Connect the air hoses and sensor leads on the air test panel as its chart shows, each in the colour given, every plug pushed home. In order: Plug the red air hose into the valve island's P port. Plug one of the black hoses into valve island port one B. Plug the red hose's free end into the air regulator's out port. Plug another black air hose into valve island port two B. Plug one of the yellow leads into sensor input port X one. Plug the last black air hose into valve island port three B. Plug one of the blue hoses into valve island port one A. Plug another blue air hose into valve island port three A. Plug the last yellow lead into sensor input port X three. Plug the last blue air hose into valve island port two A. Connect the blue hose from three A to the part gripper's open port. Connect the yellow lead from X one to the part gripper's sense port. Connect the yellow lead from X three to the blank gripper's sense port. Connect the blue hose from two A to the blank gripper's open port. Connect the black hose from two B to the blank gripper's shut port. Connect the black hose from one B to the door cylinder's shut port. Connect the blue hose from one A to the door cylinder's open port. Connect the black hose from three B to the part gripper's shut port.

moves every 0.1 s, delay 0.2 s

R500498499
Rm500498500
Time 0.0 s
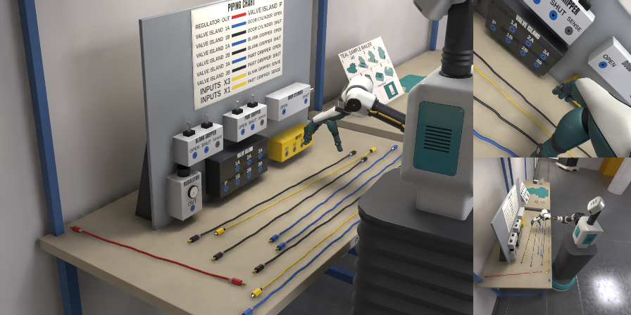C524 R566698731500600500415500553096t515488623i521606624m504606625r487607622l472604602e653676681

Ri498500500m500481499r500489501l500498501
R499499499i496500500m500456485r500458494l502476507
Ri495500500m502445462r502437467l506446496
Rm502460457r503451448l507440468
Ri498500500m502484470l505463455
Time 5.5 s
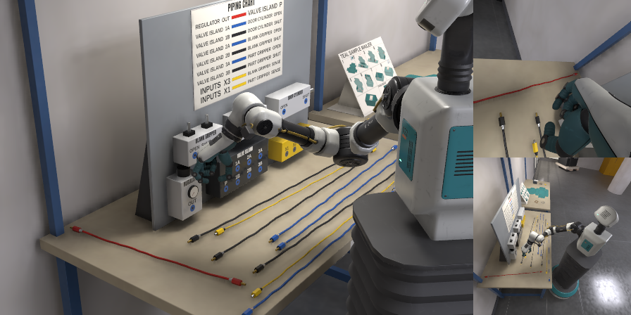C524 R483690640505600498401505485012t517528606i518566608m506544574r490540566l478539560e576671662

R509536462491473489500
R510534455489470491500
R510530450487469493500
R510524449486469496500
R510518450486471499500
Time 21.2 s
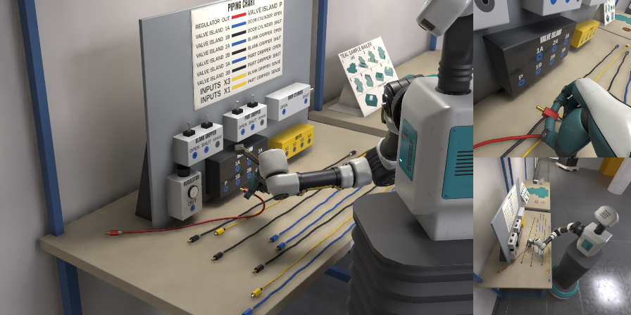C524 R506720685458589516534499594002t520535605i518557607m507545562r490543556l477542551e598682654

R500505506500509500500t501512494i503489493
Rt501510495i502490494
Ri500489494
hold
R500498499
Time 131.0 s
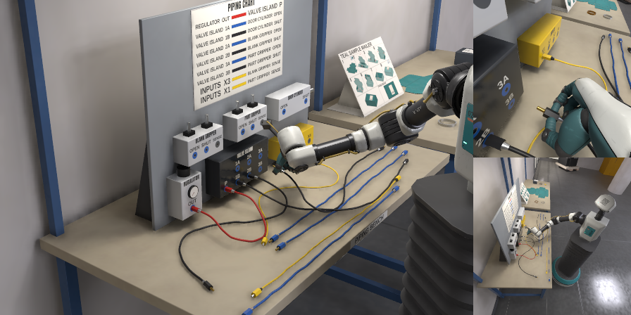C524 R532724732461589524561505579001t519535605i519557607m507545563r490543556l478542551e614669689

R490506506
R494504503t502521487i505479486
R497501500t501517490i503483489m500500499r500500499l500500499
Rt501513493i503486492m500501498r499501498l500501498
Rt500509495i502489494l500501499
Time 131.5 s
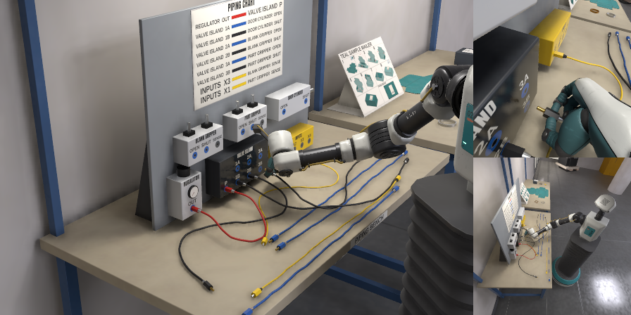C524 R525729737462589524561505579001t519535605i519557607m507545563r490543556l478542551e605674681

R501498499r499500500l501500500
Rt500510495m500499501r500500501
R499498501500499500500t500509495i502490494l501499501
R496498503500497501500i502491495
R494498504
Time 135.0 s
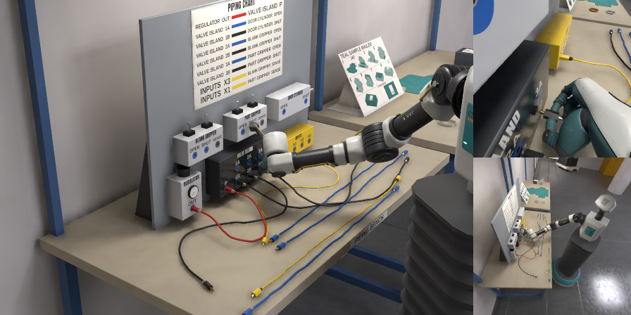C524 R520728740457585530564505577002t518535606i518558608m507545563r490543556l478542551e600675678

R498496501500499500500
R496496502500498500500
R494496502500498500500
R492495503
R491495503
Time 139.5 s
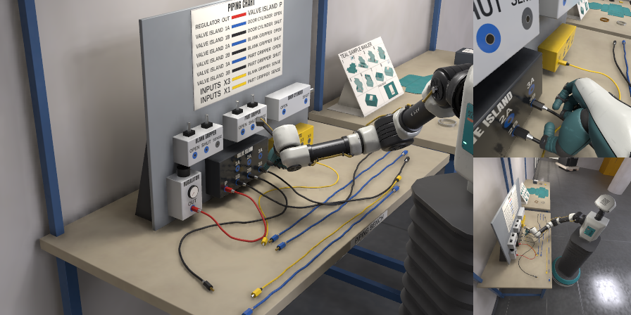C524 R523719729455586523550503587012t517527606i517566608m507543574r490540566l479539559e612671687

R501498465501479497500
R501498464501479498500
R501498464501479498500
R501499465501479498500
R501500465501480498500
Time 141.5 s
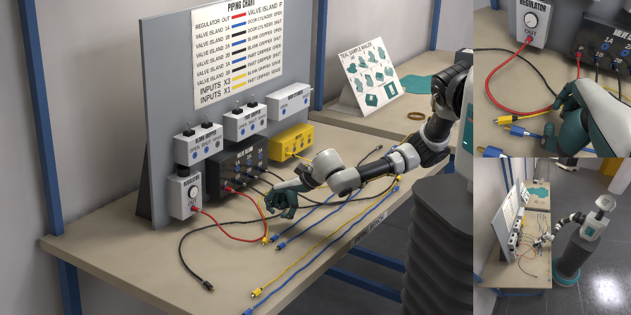C524 R527728662474593473426498567012t517527606i517566608m507543574r490540566l479539560e636680681

R500502487500493499500
R500501492500496500500
hold
hold
hold
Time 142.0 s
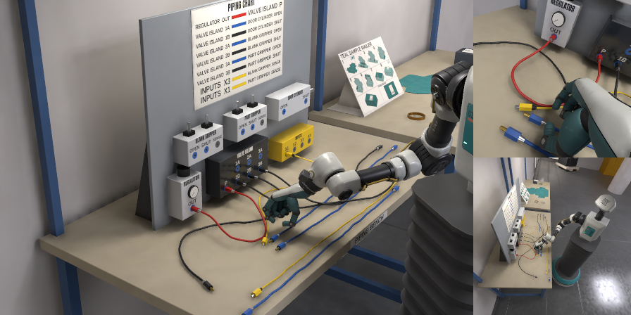C524 R527730655480593470417500556012t517527606i517566608m507543574r490540566l479539560e636684676

hold
hold
hold
R499499499
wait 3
R497502496502501498500t500501499i500499499
R495506493505501497500t500504499i501496498m500500499r500500499l500500499
R492512489507502495500t500501500i500498500m499500500r500501500l501500500
R491516487509503494500t500503499i500497499m500500499r500500499l500500499
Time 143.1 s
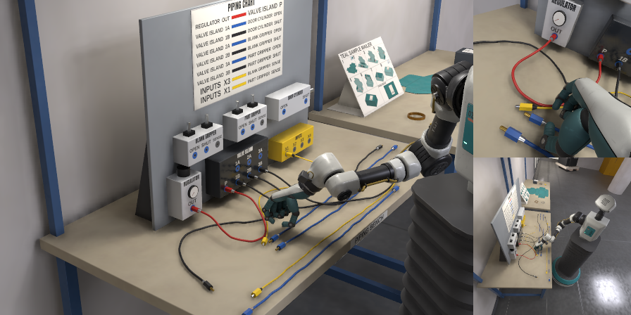C524 R526731655481594471417500556011t517528606i517566608m507543574r490540566l479539560e636684675

R492516488507503495500t500501501i500500501m500501501r500500501l500500501
R495515491505502496500t500501500i500498500m500501500r500500499l500501500
R498511496t500498501i500501501m500500501r500500501l500500501
R500507499t500499500
R501503500i500501500
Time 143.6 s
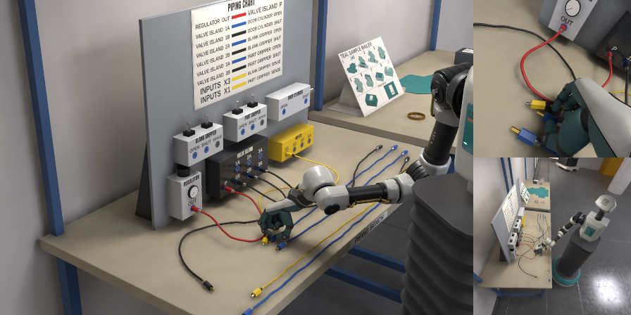C524 R523738651487598482419500559007t517531606i518563607m506544574r490540566l479539559e630694657

hold
hold
Rt500505500i500496500
hold
Ri500495500
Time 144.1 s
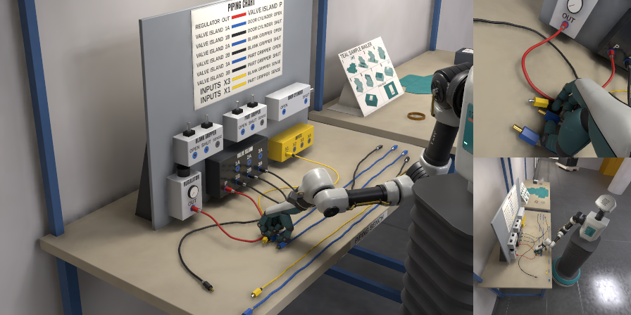C524 R524739651487598482419500559008t518530606i518564607m506543574r490540567l478539560e630695656

Ri501495500
Rt500499499i500499499r500500499
Rt501502498i501496498m500500498r500500498l501501498
Rt500503498m500500497r500500497
Rm500500497r500500497l501500497
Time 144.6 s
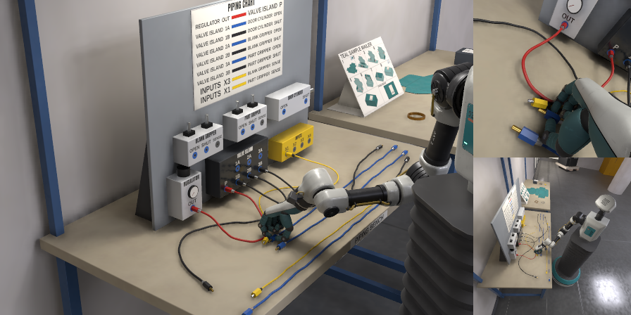C524 R523739651487598482419500559004t518533606i518560607m507543574r490540566l478539560e630695656

Rm500500497r500500497l500500498
Rt500503499i500496499m500500497r500500497l500500498
Rt500504499m500500497l500500498
Rt501505498i501495498m500500497r500501497l500501498
R500500498t501506498i501494498m500500497l500501498
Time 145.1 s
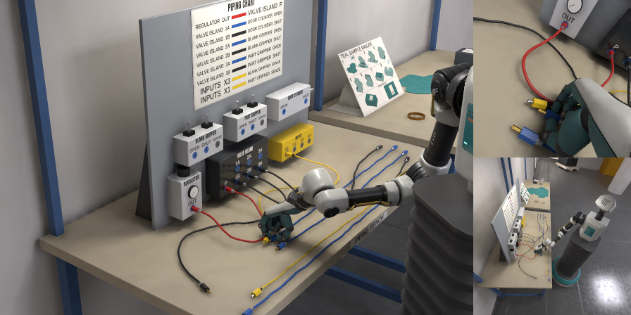C524 R523739651487598482419500559002t518534606i518559607m507543569r490540562l479540556e630695656

R499499496m500500497r500501497l500501498
R498499493500499500500i501493497m500501498l500501498
R495499486
R492499480500498500500t500507497m500501498r499501498l500501498
R490499476
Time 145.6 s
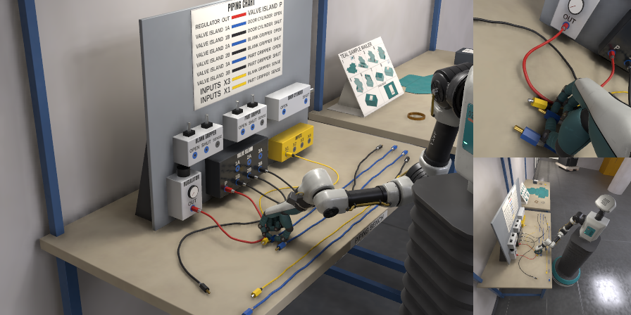C524 R523739650487598483419500558002t518534606i518558608m507544565r490541558l478541553e630695655

R489499475500498500500
R489499475
R489499475500498500500
R490499475
R490499476500498500500
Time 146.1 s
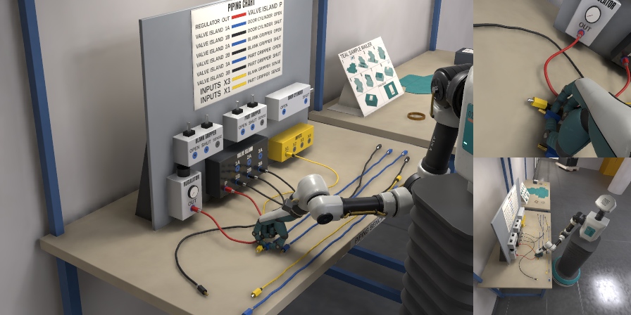C524 R518739639487598482418500557002t518534606i518559608m507545563r490542556l478542551e625698643

R492499481
R494500486r500501500
R497500492t501504498i501496498m500500502r500500501l501499501
Rt500498501i500502499m500500506r500499504l501498505
Rt500494501i499507500m500501508r500498508
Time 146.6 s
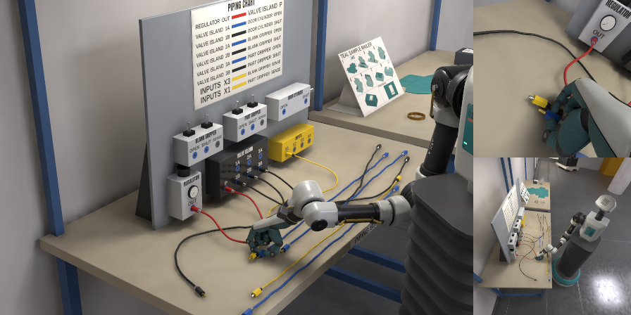C524 R514739630488598482416500555002t518534606i518559608m507545563r490542556l478542551e621699633

Rt500493502i499508501m500499508
Rt500494500i499507501l500500502
Rt499498499m500499503r500500502l500500502
Ri499503500r500500502
R501498500499500500500t500501500l500500502
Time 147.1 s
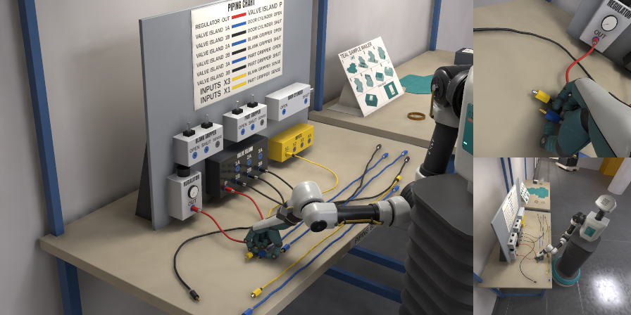C524 R514739629488598482416500555013t518527607i517567608m507543573r490540564l478540557e621699632

R501493501494500504500
R502487502489500508500i500500501
R502487502490500507500i500499501l501499501
Ri500498500
hold
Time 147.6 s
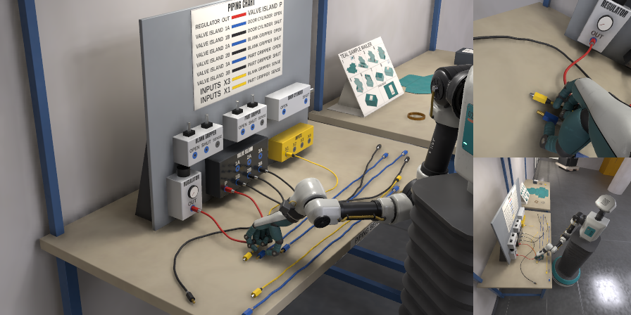C524 R514737630482595473416500555013t517528607i517569608m507544574r490540566l478540559e623699636

hold
Ri500499500
hold
hold
R500501500499501500500
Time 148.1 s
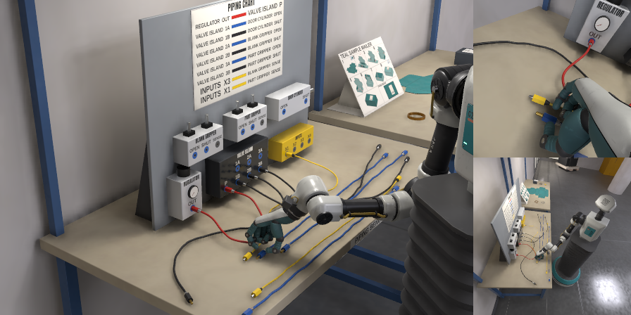C524 R514736630481594471416500555012t518528607i517566608m507544574r490540566l479539560e624699638

R500503501
R500507501499502501500
R500510500
R500510498
R500506498
R500503498
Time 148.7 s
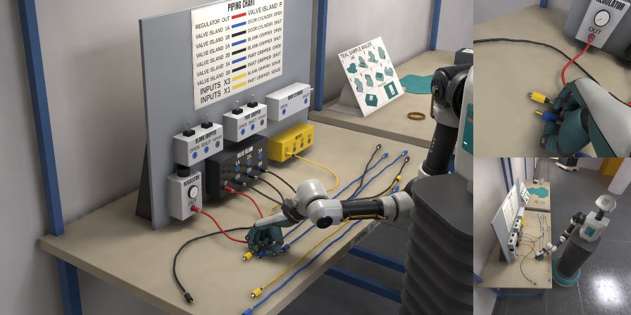C524 R514739630480593470417500556012t518528607i517566608m507544574r490540566l479539560e625699638

hold
hold
Rt500504500i501495500
hold
Ri501495500
Rt499502500i500495500
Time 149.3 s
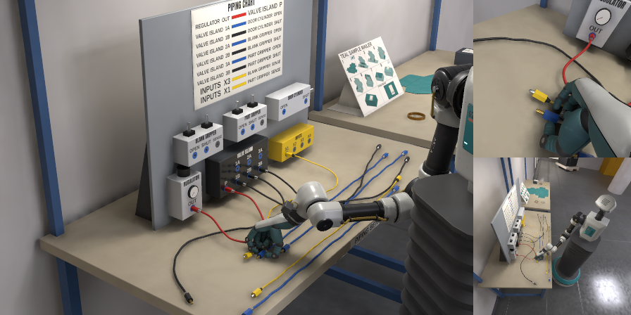C524 R514740630479593470417500556010t518529606i517566608m507544574r490540566l479539560e625699638

Ri500495500
Rt499500500i499500500
Rt501508496i502491496m500500499r500500499l500500499
Rt502518490i503483489m500500497r500500497l500500497
Rt503525485i505477484
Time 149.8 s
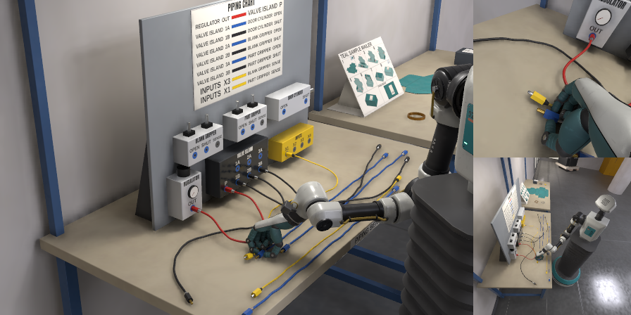C524 R514740630479593470417499556005t517532606i518560608m507544574r490540566l479539560e625699638

Rt503524485i504478485m500500497r500500497l501501497
Rm500500497r500500497
Ri504478485m500500497l501501498
Ri505477485m500500497r500500497l500500498
hold
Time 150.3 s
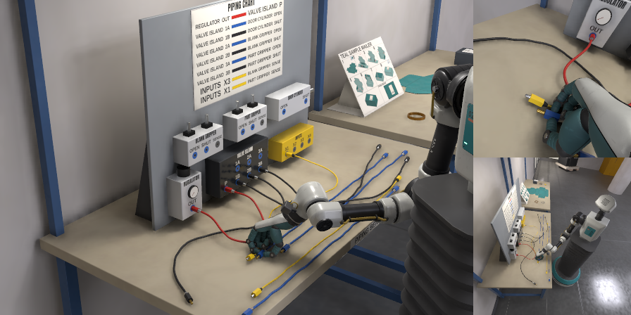C524 R514740630479593470417500556001t517535605i519558607m507544570r490540562l479540556e625699638

Rt504524484i505476484m500500497r500501497l500500498
R500499499500500500500
Rm500500497r500501498l500501498
hold
Rt504525482i505476482m500501498r500501499
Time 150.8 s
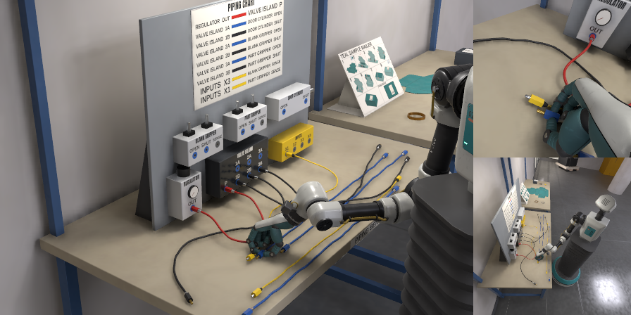C524 R514739630479593470417499556001t517535606i519558607m507544565r490541558l479540553e625699638

R500499499
hold
Rr499501499l500501499
hold
R500499499
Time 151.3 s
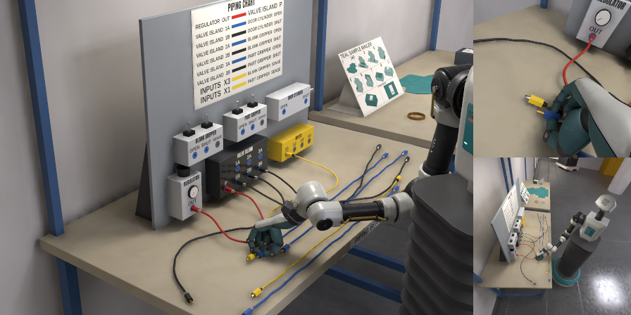C524 R514739630479593470417499556001t517535606i519558608m507545563r490542557l478541551e625699638

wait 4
Rt504523484i505477484l500500501
Rt502513493i502487491m500499504r500500502l500500502
Rt501500499i500501498m500498508r501498506l501497505
Rt501493500i498508499m500500506l501497507
Rt501492500i496509500m499500506r500499507
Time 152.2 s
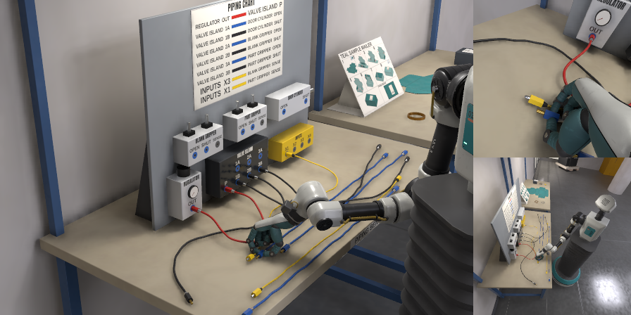C524 R514739630479593470417499556001t517535606i520558608m507544564r489542557l478542552e625699638

Rt500492501i497508501m499500505l501500504
Rt500498500i498505501r500500502
Ri498503501r500500501
R500497499r500500501
R501495500i499500500
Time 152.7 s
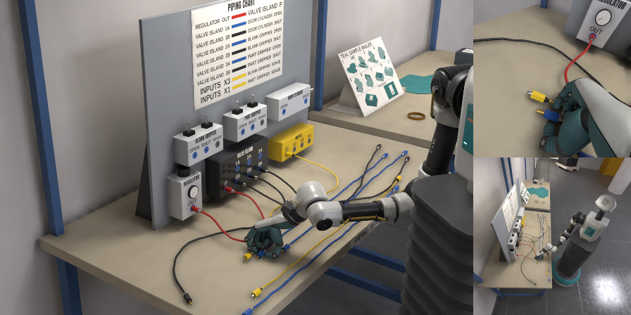C524 R514739630479593470417500556014t517526607i517568607m506543574r490540565l479539559e625699638

R502490502500500499500
R505482506i500498500
R507476509i500497500
R508478510
R507484508
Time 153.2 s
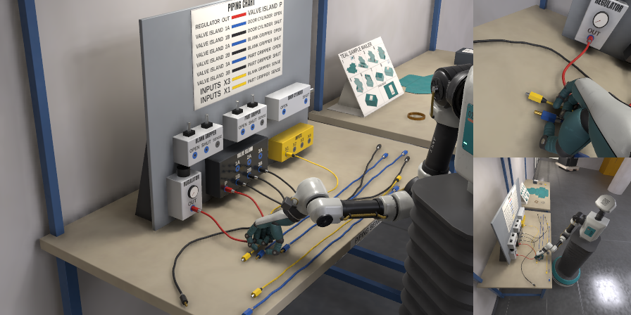C524 R514736631480593470417500556013t518527606i517569608m506543574r490540566l479539560e625699639

hold
hold
hold
R498502497503499499500t500503500i500497500
R495506494505497498500t500501500i501497499
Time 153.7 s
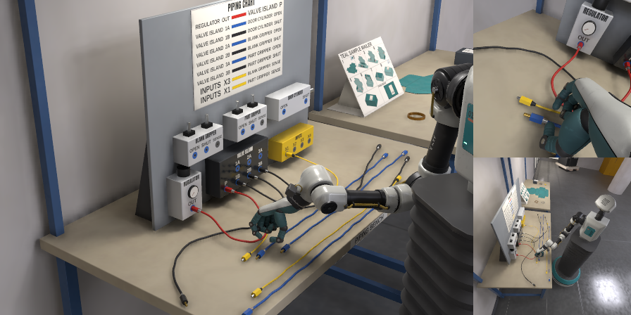C524 R517730634480593470417500556012t518527606i517566608m506543574r490540566l479539560e626698645

R492511490507495496500t500502500
R490515487509495494500t500501499i500497499m500501500
R492516489508496495500t500501500i500499500
R495514492505497497500t500501500i500498500r500500499l500500499
R498510497i500501501r500499500l500499500
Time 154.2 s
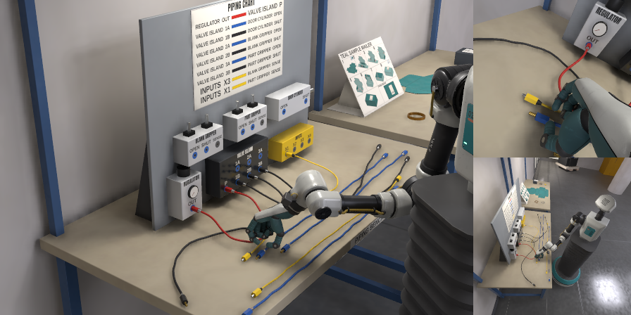C524 R515734632486596477415500552009t518530606i518564607m506543574r490540566l479539560e622699638

R499506499r500500501
R500503500i500501500r500500501
Rl500501500
hold
Rt500505500i500495500
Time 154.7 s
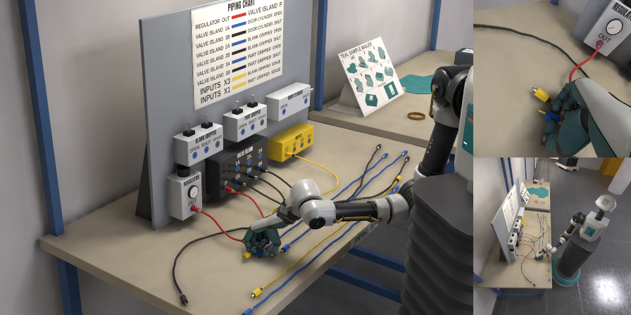C524 R513739630489597480413500550008t517531606i518564608m506544574r490540566l479538560e620699634

hold
R501499499i500495500
Rt500499500i500499500
Rt501502498i501496498m500500499r500500498l500500499
Rm500500497r500500497l500500497
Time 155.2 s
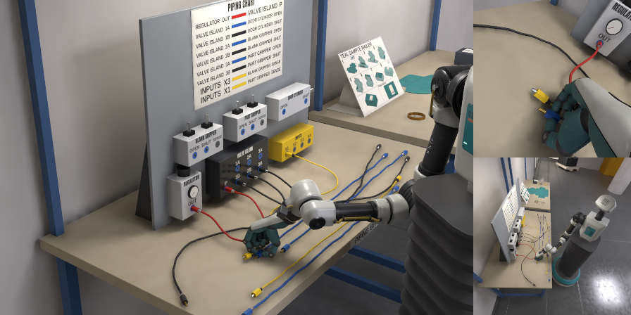C524 R513739630488597480413500550003t517534607i518561608m506544574r490540566l479539560e620699635

Rt500503498r500500497
Rt500503499i500496499m500500497r500500497l501500497
Rm500500497
Rr500501498l500501498
Rt500503499m500500498
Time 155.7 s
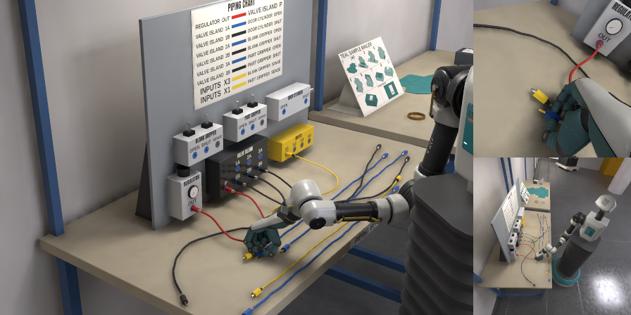C524 R513739630489597480413500550002t518534605i519559607m506544571r490540563l479539557e620699635

hold
R501499498
R502499498501499500500
R506498496501498500500
R509498494500497500500
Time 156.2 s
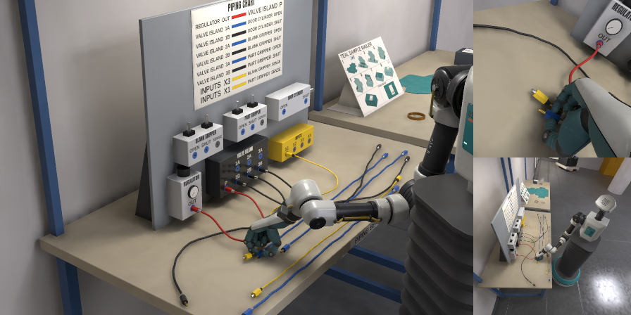C524 R513739630489597480413500550002t518534606i518559607m506544568r490541561l478540555e620699634

R511498493500496500500
R509499494t500504498i501496498r500501499
R506499496500498500500t500503499r500500499
Rt500499500i500501499m500500502r500500502l500500501
Rt500495502i499506500m500498504l501499504
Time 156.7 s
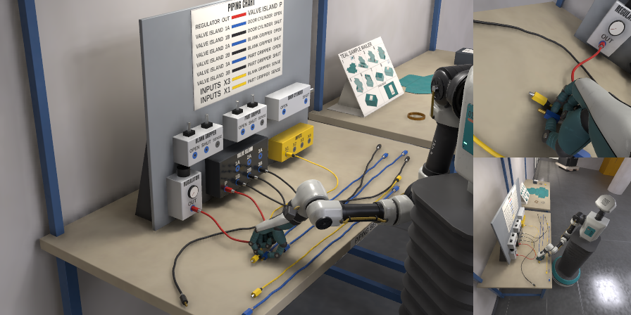C524 R517739628489598481411499546002t518534606i518559608m506544568r490541560l478540555e624700634

Rt500494500i499507500m500498504
R500499499t500494501i499507501m500499503r500500502l501499503
Rt499498500m500501502r500500502l500500502
Ri499503501m500502502l500500501
Rr500500502
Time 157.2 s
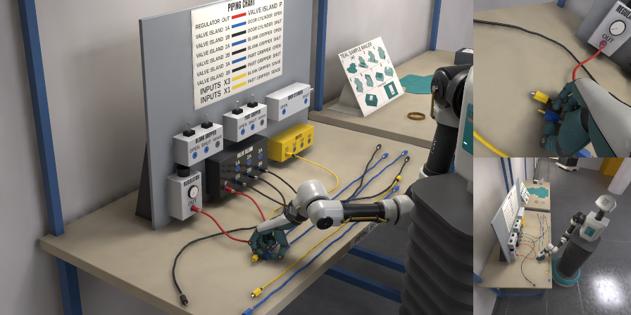C524 R518739628490597480411500545011t518528607i518566608m506542572r490541564l479539559e624700634

R501495500496500502500r500499501
R501489502490500505500r500499501
R502487502488500506500i500499500
R501490501492500504500i500498499
hold
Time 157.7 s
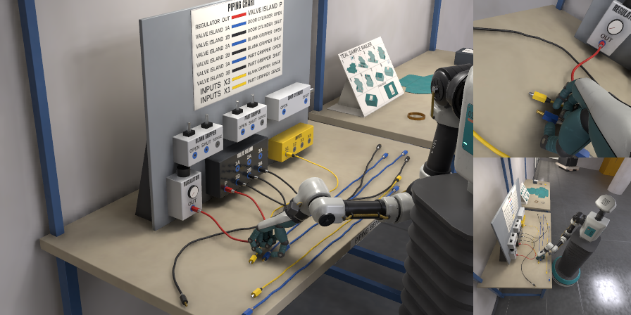C524 R517737628486595473411500545013t517528607i517568608m506544574r490540566l479539559e626699637

hold
Ri500499500
hold
R500501500500499500500
R500504501t501500500
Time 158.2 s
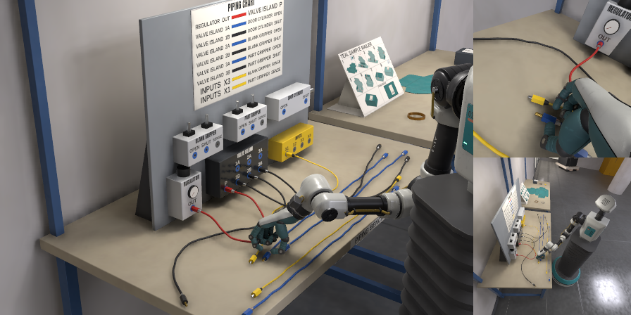C524 R518736628484594468411500545012t517528607i517567608m506544574r490540566l479539559e627699641

R499508501500498500500
R499510499
R499509498
R500507497
hold
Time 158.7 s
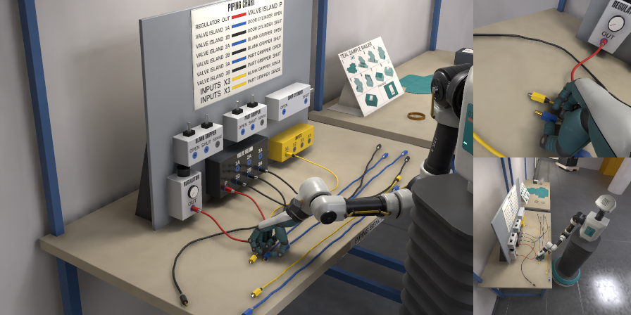C524 R517739628485593468410500543012t518528607i517566608m506544574r490540566l479539559e627699641

hold
hold
Rt500504500i501495500
hold
hold
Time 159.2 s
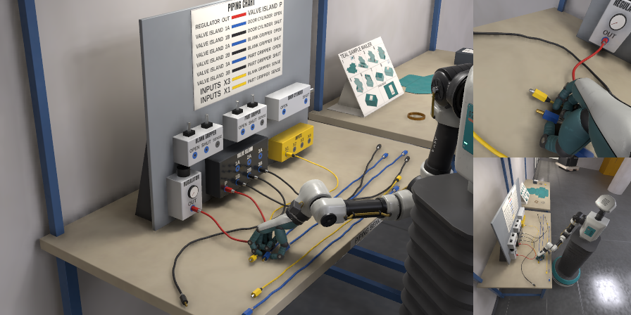C524 R517740628484593468410500543011t518529606i517566608m506544574r490540566l479539559e627699641

Rt499502500i500495500
hold
Rt500498500i500498500
R501502499t501508496i502491496m500500499r500500499l500500499
Rt502518490i504483489m500500497r500500497l500500497
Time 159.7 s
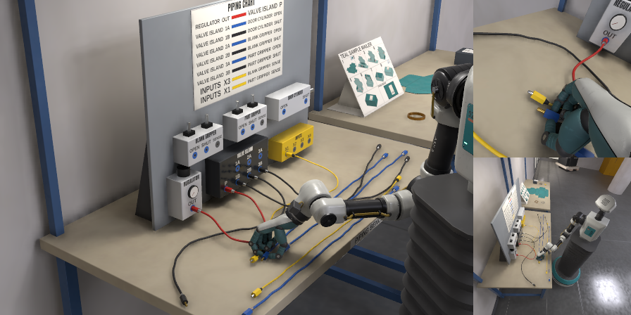C524 R517740628484593468410499543005t517532606i518561608m506544574r490540566l479539559e627699641

Rt503525484i505478484
Rt503524486i505478486m500500497r500500497l501500497
Rt503522487i505480488m500500497r500500497l501501498
Rt503522486i505479487m500500497l501501498
Rt503523485i505478485m500500497r500500497l500500498
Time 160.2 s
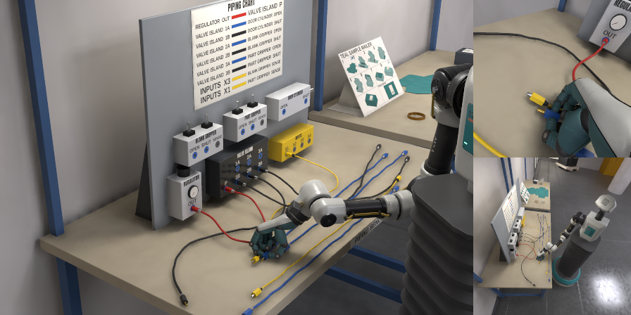C524 R517740628484593468410499543001t518535605i518559606m506544570r491540562l479539556e627699640

Rt503524484i505477484m500500497l500500498
Rm500500497r500501497l500500498
hold
Rm500501497r499501498l500501498
R500499499500500500500
hold
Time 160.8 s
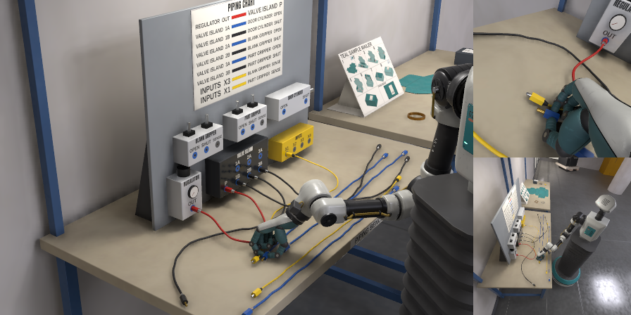C524 R517740628484593468410499543001t518535606i519559607m506544565r491541558l479540553e627699641

Rr500502499l500501499
hold
R500499499
hold
hold
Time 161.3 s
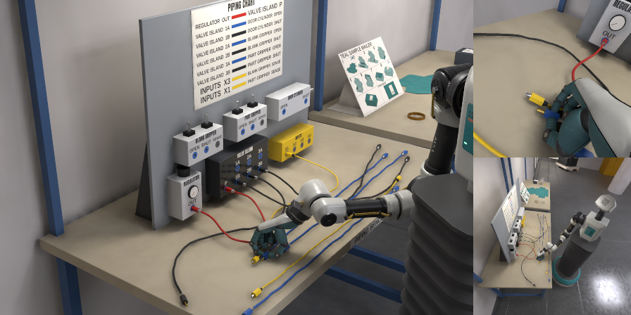C524 R517739628484593468410499543001t518536606i519559607m506545563r490543556l478542551e627699641

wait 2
Rt502516490i503484490m500499503r500499502l500499501
Rt500503497i500497497m500498507r500498506l501499503
Rt500493501i499506500m500500508r500497507l501498508
Rt500492502i499508500m500500506r500499507l500498505
Rt500491502i499508501m500500502l500499502
Rt500497500i499506501m500500502r500500502l500500502
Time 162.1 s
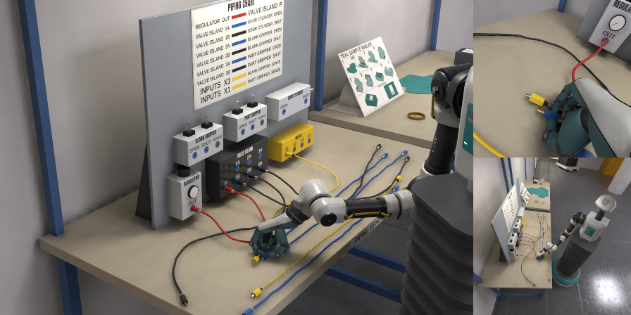C524 R517739628484593468410499543002t517534605i518560606m506543569r490540561l479540554e627699641

Rt500500499m500500503r500500501
R500498499r500500501
R501496499
R502492501
R504484505i500499501
